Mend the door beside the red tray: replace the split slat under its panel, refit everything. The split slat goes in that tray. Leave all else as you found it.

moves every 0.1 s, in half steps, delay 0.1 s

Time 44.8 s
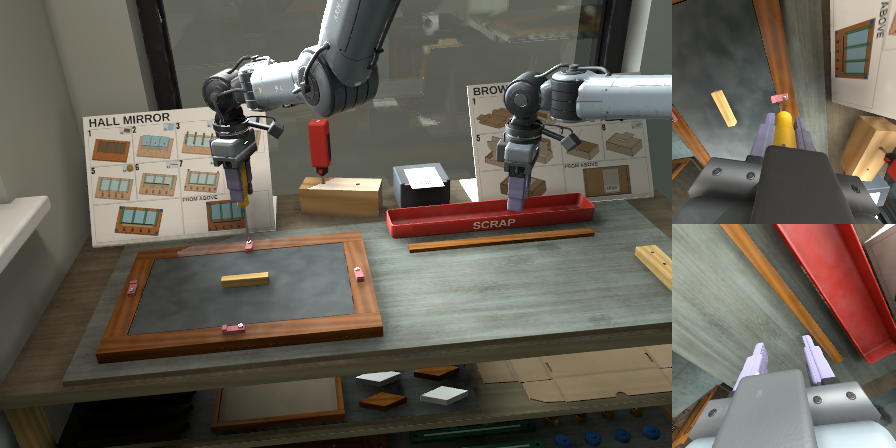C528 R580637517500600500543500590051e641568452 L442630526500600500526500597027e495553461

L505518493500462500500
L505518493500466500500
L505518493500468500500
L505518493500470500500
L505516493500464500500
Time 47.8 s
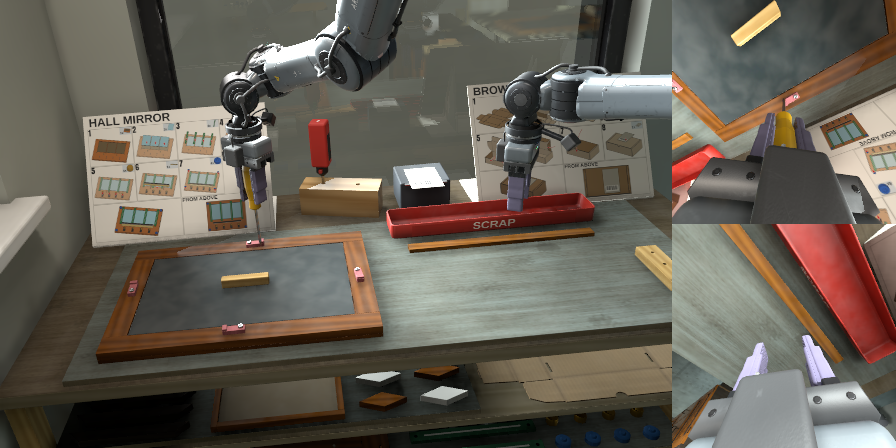C528 R580637517500600500543500590051e641568452 L448629524500600500419500559027e503548471

L521472464500474500500e513534463
L526484455500472500500e512538455
L524492453500474500500e499540441
L524498455500474500500e478548417
L526506457498472498500e476542416
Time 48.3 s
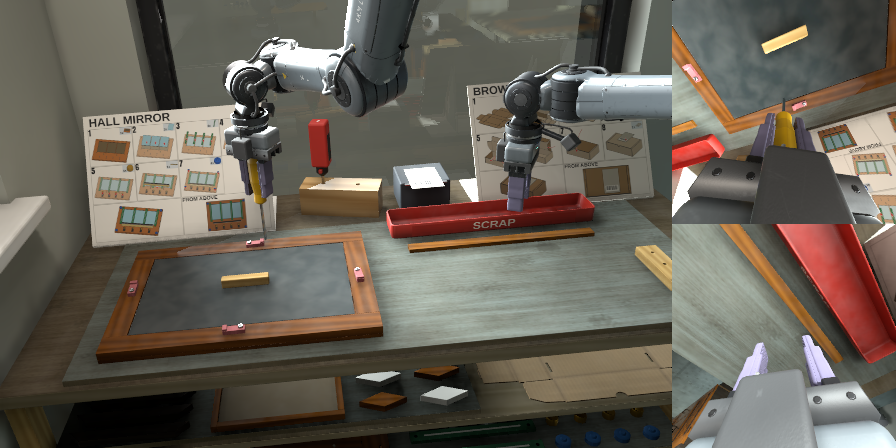C528 R580636517500600500543500590051e641568452 L454624514499600501408499540027e504559455

L523510463498474498500e488528438
L512504481500484498500e496514469
Le499506492
hold
hold
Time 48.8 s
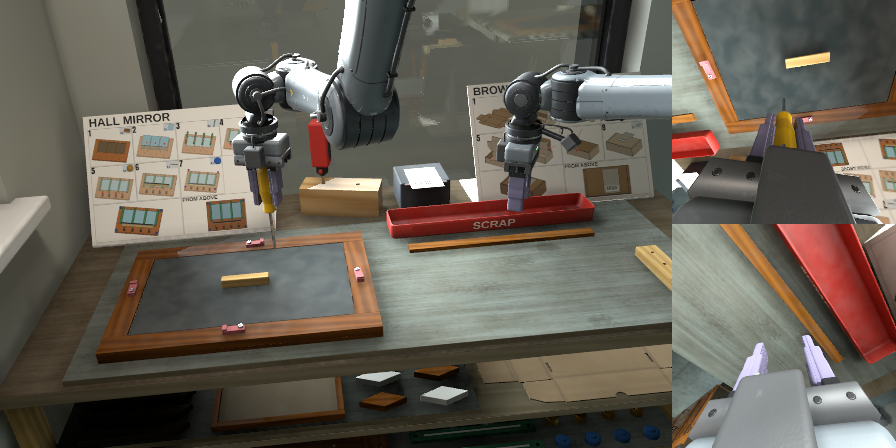C528 R580637517500600500543500590051e641568452 L458625508500600500403500525027e502562447

B501501501
B503505509
B506513522
B509523537
B513531550
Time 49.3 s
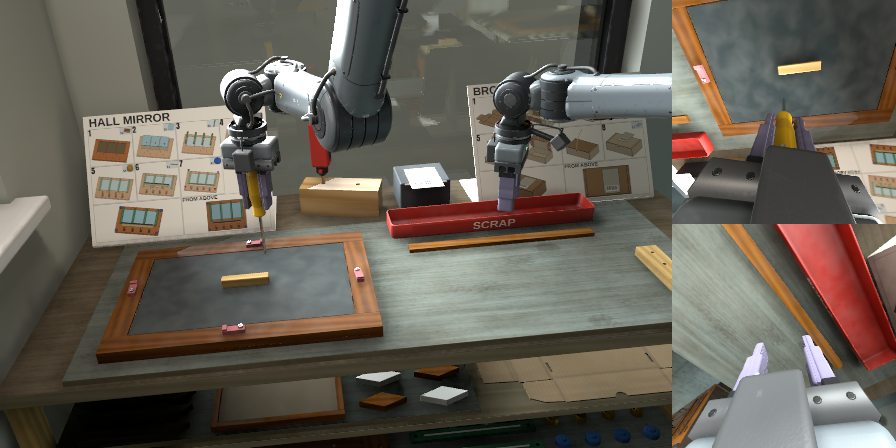C528 R569637517500600500538500593051e634568456 L448625501500600500402500519027e495562442

B515537560
B516542567
B517544571
B517544572
B517543570
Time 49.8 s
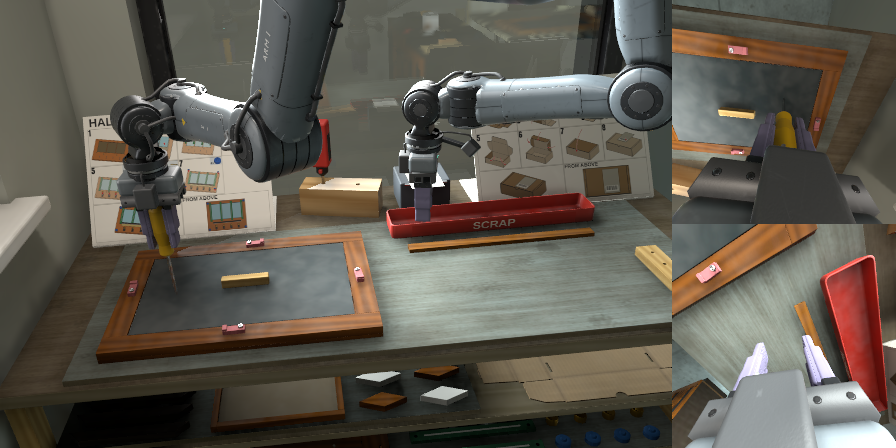C528 R523637509500600500513500599051e601568467 L410625463500600500400500494027e471562419

B516539563
B513534554
B510526543
B507518530
B504509515
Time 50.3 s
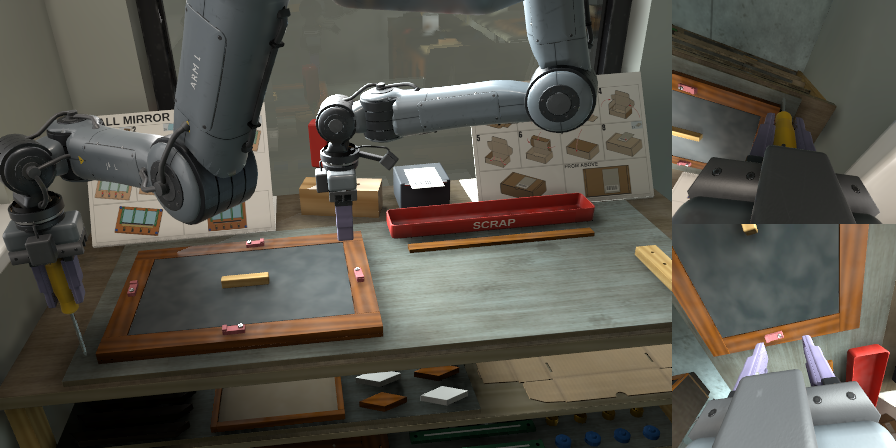C528 R491637496500600500494500600051e576568470 L389625429500600500403500475027e457562398

hold
hold
hold
hold
hold
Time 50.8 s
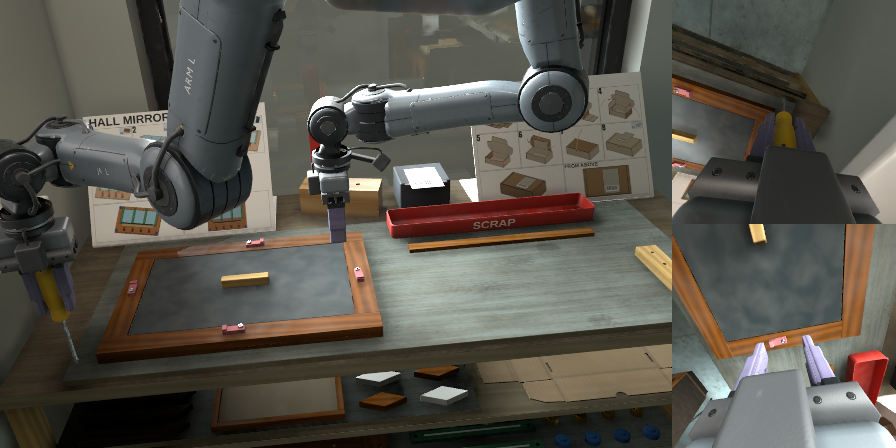C528 R490637496500600500494500600051e575568470 L388625429500600500403500475027e457562397

hold
R468500496500500500496 L517488488500488500500
R432500491 L538480476500476500500
R405500487 L555488463500472500500
R401500489 L565498466501472498500e536518412
